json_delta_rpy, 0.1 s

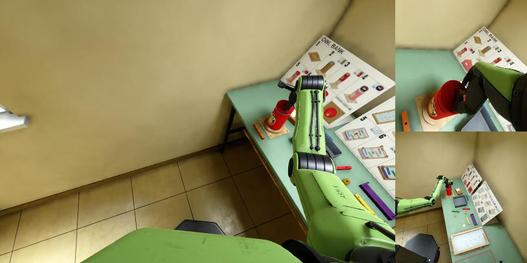R 683 -361 158, 1 0 -100, 87 -50 1, 13, tips 18 27 106, 17 66 108, 6 44 74, -10 40 66. Base. Camera 121 6 722, 56 5 -83, 9 -100 0

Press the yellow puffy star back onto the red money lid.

{"arm": {"position": {"x": 0.0, "y": -0.3, "z": -0.9}, "rotation": {"roll": 0.1, "pitch": 0.0, "yaw": 0.6}}}
